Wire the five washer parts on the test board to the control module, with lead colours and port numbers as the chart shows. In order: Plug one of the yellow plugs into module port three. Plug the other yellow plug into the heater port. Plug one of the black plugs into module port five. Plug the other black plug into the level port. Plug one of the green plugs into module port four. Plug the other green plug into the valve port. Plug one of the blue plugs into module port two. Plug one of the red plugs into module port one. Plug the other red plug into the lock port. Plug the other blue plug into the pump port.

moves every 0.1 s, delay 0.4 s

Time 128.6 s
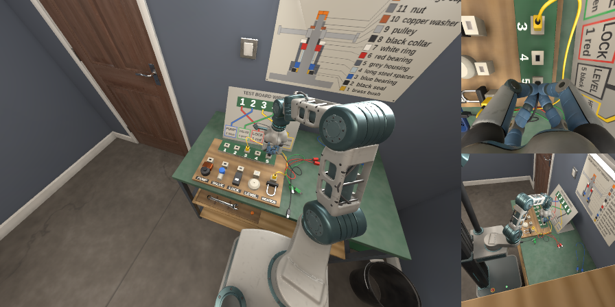C552 R551651376501600501590499544003t500489656i511500656m500511656r489500656e564552312 E520552

R500508500t500507497i490500495m500489495r511500495
R500504500t500508496i489500494m500488494r512500494
R500500499t500506497i492500495m500490495r510500495
R500498499t500495499i505500500m500502498r498500499
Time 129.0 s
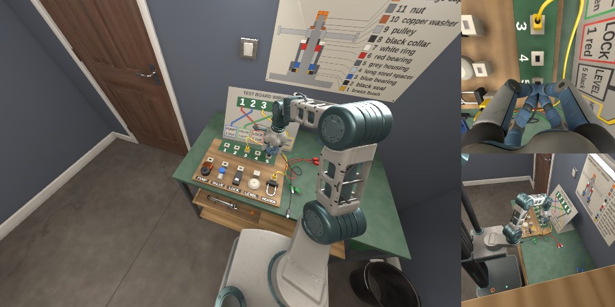C552 R551652376501600502590499544003t500489656i511500656m500511656r489500656e564553313 E520552

R500497499t500485500i520500502m500517501r483500501
R501496500t500478502i524500503m500522501r477500502
R501496500t500480502i522500503m500522502r479500502
R500496500m500513501
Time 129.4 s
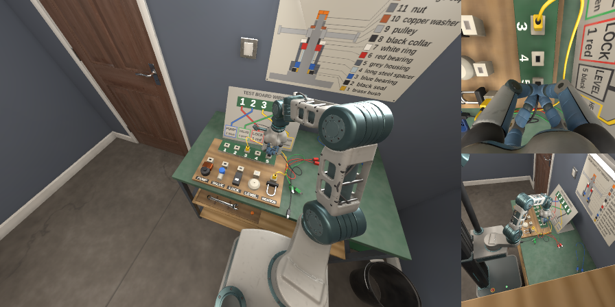C552 R551651375501600501590499544002t500490656i509500654m500511656r489500656e564552312 E520552

R500497500
Ri502500500
hold
hold
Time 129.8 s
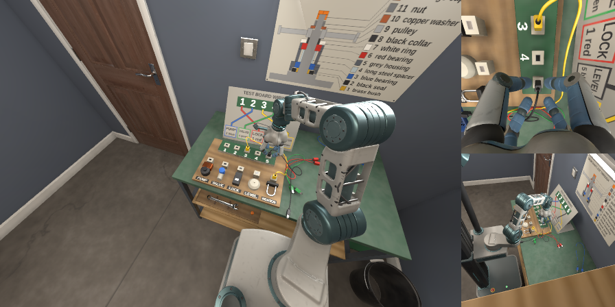C552 R551650375500600501590499544044t500468657i531500657m500531657r468500657e564552312 E520552

R499480500
R499462500500499500500
R501464499498494500500
R502476499495488500500
R506482498492482500500
